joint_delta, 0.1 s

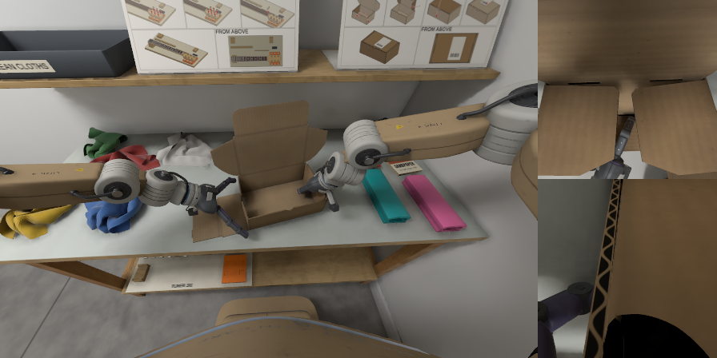R joints 98 24 -116 103 -55 -23 64, 477 -167 808, 43 9 -90, -20 98 0, 4, tips 0 -13 130, 0 8 129. L joints 85 40 -113 105 -17 3 -18, 415 63 829, 17 -75 -64, 97 22 0, 126, tips 0 101 126, 0 -102 129. Torso joints 442. Base. Head -3 49. Camera 105 -4 1308, 65 -3 -76, -5 -100 0

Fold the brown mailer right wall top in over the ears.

R500500500500500499500496t500507496i500493497 L499499500500500498500500t500500500i500500500 B500500500
